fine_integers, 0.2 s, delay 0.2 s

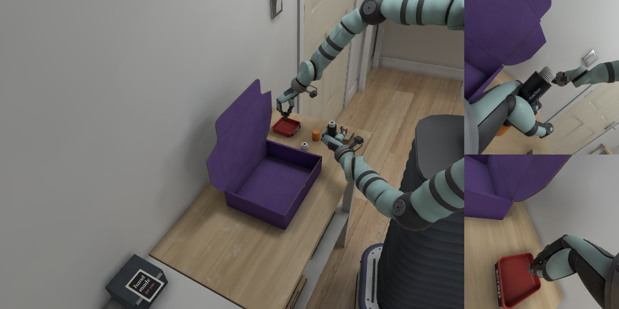R 596 -298 844, -1 0 -100, 96 29 -1, 1, tips 13 32 104, 18 46 105, 4 45 106. L 398 -180 899, -8 -100 4, -99 9 6, 1, tips 5 -16 104, 16 -30 61, 5 -29 60. Base. Camera 345 846 1723, 30 -67 -67, -95 -30 -12
59617,-29848,84436,-18724,-25156,70,68,1344,3218,10445,1821,4633,10501,389,4460,10604,39786,-17967,89947,11495,-11754,11171,109,501,-1601,10405,1637,-3023,6126,474,-2917,6038,0,0,0

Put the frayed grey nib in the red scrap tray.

60074,-30161,83800,-19039,-24987,44,0,1344,4018,10245,1721,4133,10401,389,4059,10404,39766,-17959,89962,11494,-11764,11170,321,500,-1651,10405,1653,-3229,5595,481,-3213,5309,-9,14,1
